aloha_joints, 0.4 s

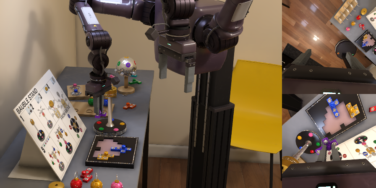R joints 100 30 -112 115 -72 1 -123, 393 -94 144, 0 -1 -100, 89 45 -1, 14. L joints -11 143 7 86 -84 52 97, 433 464 455, 0 0 -100, 0 -100 0, 110. Torso joints 780. Base. Camera 1148 1446 899, -49 -79 -37, -86 52 2
[-0.192, 2.490, 0.117, 1.493, -1.473, 0.907, 1.693, 1.00, 1.748, 0.521, -1.952, 2.007, -1.251, 0.014, -2.153, 0.13, 0.780, 0.000, 0.000, 0.000]

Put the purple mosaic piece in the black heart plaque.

[-0.189, 2.492, 0.120, 1.497, -1.474, 0.907, 1.697, 1.00, 1.595, 0.235, -1.977, 1.782, -1.178, -0.068, -2.126, 0.00, 0.781, 0.000, 0.000, 0.000]
